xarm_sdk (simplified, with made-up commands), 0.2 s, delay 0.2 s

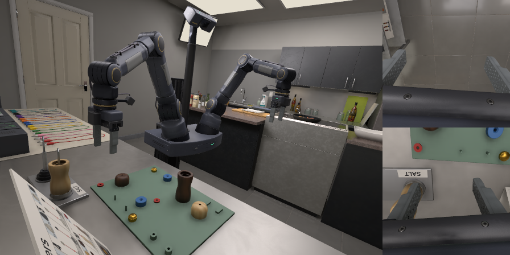R 258 -616 1055, 0 0 -100, 98 21 0, 72. L 483 167 1139, 0 0 -100, 0 100 0, 110. Base. Camera 837 -842 1291, -67 70 -25, 70 70 11
right.set_servo_cartesian([257.7, -616.3, 1055.0, -179.7, 0.0, 102.2])
right.set_gripper_position(559)
left.set_servo_cartesian([482.8, 167.0, 1138.9, 179.9, -0.1, -180.0])
left.set_gripper_position(850)
base.move(0.0, 0.0, 0.0)

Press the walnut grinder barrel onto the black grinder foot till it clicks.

right.set_servo_cartesian([320.1, -536.0, 1035.1, -179.7, 0.0, 102.7])
left.set_servo_cartesian([482.7, 166.9, 1138.9, 180.0, -0.1, -180.0])
base.move(0.0, -0.1, 0.0)
